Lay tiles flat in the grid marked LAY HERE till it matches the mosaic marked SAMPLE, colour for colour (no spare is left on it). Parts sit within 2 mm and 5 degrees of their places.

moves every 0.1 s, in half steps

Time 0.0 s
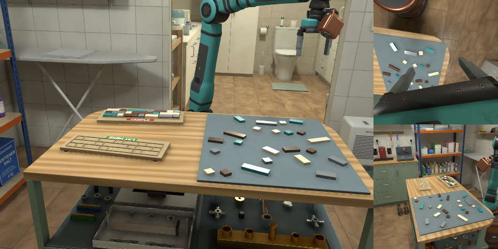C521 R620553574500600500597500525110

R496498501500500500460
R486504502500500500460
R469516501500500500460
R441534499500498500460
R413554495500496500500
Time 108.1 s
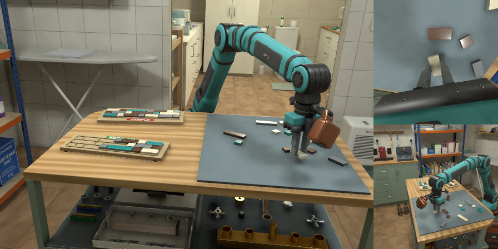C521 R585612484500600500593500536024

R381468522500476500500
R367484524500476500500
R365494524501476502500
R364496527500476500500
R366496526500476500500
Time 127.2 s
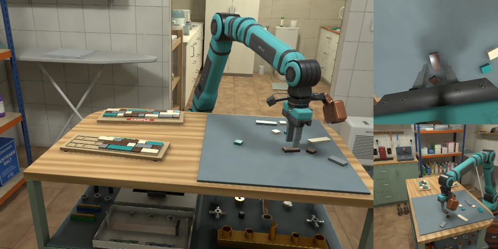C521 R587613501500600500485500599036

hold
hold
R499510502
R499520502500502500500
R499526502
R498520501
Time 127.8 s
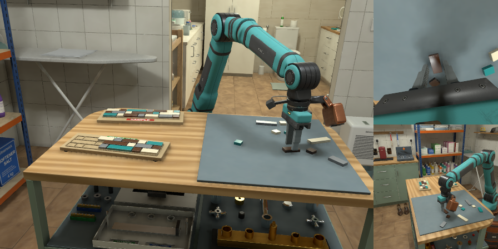C521 R587616501500600500485500599036

R499510502
hold
hold
R500498500500500500464
hold
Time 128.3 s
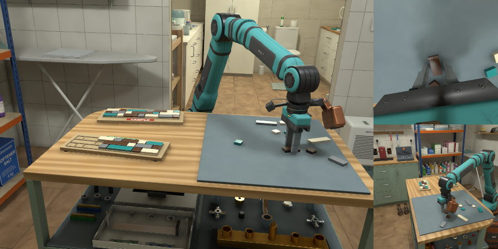C521 R587618501500600500486500599033

hold
R499498502
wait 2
R496484501
R490470501
R465450500500504500500
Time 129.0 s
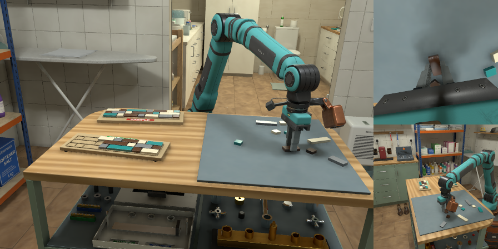C521 R587616501500600500486500599024

R435442501500506500500
R400450501500508500500
R377468500500508500500
R364484500500508500500
R360494499500508500500
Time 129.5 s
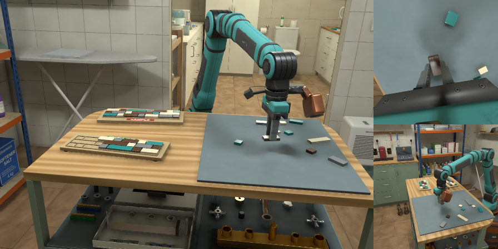C521 R566608501500600500491500600024

R360496499498508501500
R358496500499508502500
R360498499501508502500
R360498499501508502500
R360498499500508500500
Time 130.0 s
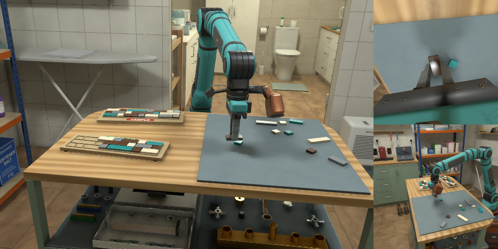C521 R536608500500600500497500600024

R360496501500508500500
R360496501500508500500
R362496500501508502500
R362498500499508502500
R362498500499508502500
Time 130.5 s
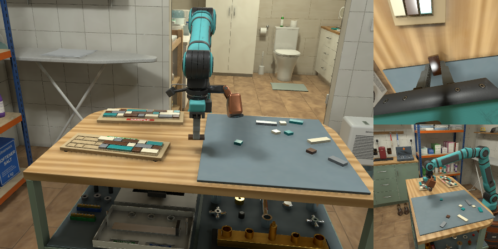C521 R509608500501600500502500600024

R360498501499508502500
R360496499501508502500
R361496498501506502500
R361498498500508500500
R362496500500508500500
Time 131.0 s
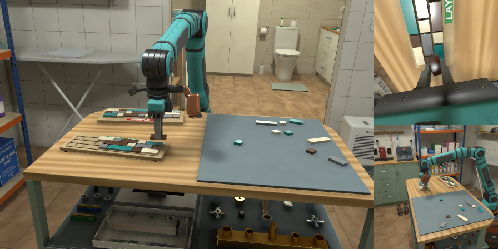C521 R475608500500600500508500600024

R362496500501508502500
R362498500501508502500
R362498500499508502500
R360498501498508501500
R364500500499508502500
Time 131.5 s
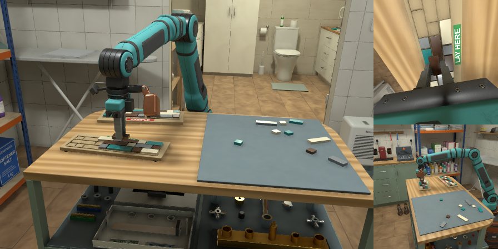C521 R445608500501600500514500599024

R375508501501508502500
R393516499501508502500
R427522501
R461520502500504500500
R486512502
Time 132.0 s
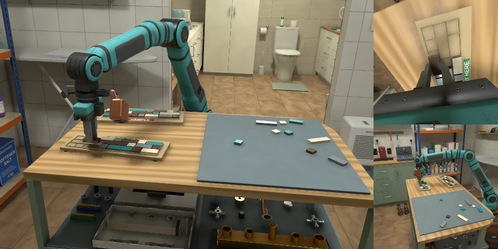C521 R424612499500600500519500598024

hold
hold
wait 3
R503496503
R505496503
hold
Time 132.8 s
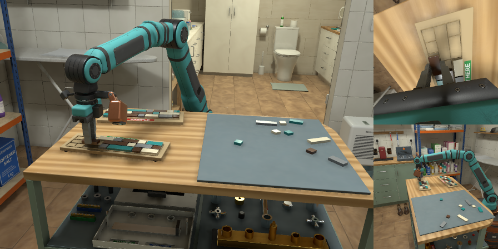C521 R424613499500600500520500598024

hold
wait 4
R501506502
R501514502
R501518502
R501516502
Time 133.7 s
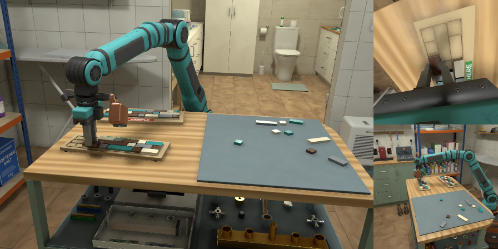C521 R424615499500600500520500598024

R501508504
hold
R501498504
R501498502
hold
R501498502500500500512
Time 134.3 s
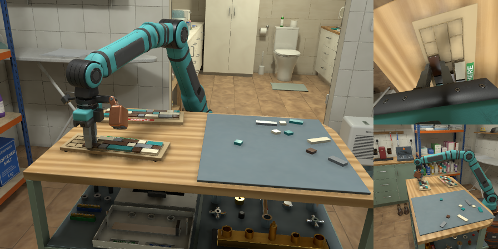C521 R424617500500600500520500598024

hold
hold
hold
R502494501
R505484503
R511470503500502500500
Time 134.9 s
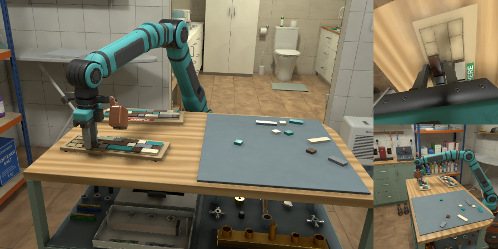C521 R424616499500600500520500598036

R538454507500504500500
R570448510500506500500
R603458515498508501500
R622472517498510501500
R629488519500510500500
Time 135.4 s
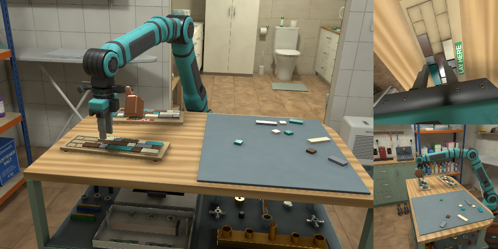C521 R439608501500600500524500597036

R632494516500508500500
R632496516500508500500
R633496518500508500500
R634496520500510500500
R633498518499510498500
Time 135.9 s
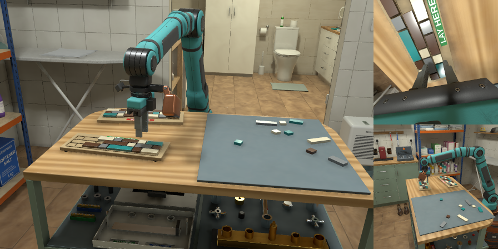C521 R467608504499600500531500595036

R633496518499508498500
R631496518499508498500
R631496518500508500500
R633496518500510500500
R633498518500510500500
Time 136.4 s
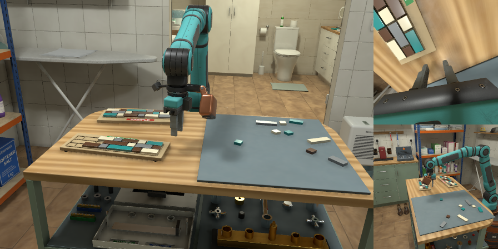C521 R496608508499600500537500593036

R633496518499508498500
R631498518499508498500
R631498518499508498500
R633498518499510498500
R631500518499508498500
